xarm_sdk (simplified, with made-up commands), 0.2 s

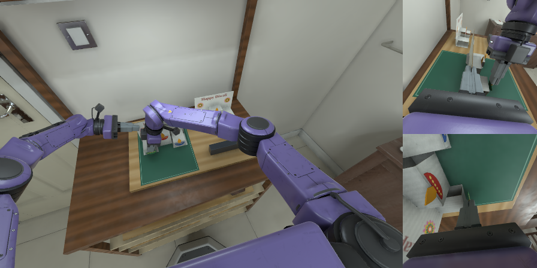R 560 96 76, 0 33 -94, -100 -4 -2, 1. L 647 137 133, 3 -94 -34, -100 -3 0, 0. Base. Head -15 51. Camera 123 -19 667, 61 -16 -78, -26 -97 0
right.set_servo_cartesian([560.4, 95.5, 75.7, -178.9, 19.1, -87.3])
right.set_gripper_position(8)
left.set_servo_cartesian([647.5, 137.4, 132.7, -179.9, -70.2, -88.1])
left.set_gripper_position(4)
base.move(0.0, 0.0, 0.0)
head.move(-14.8, 51.2)

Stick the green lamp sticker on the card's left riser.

right.set_servo_cartesian([565.4, 98.5, 74.5, -179.0, 18.6, -87.4])
right.set_gripper_position(0)
left.set_servo_cartesian([647.8, 137.6, 131.8, -180.0, -70.0, -88.1])
left.set_gripper_position(0)
head.move(-14.7, 51.2)
